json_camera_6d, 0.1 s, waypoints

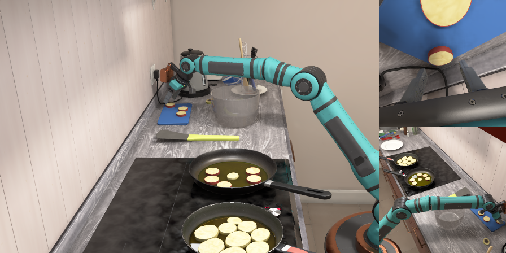R -94 -135 2189, -45 67 59, -53 34 -78, 60. Camera 717, -5 -93 -37
{"arm": {"position": [-0.094, -0.135, 2.189], "rotation": [0.719, 0.665, -0.202, -0.529, 0.336, -0.779], "gripper": 0.060}}

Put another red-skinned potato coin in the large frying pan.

{"arm": {"position": [-0.094, -0.118, 2.196], "rotation": [0.719, 0.665, -0.202, -0.529, 0.336, -0.779], "gripper": 0.060}}
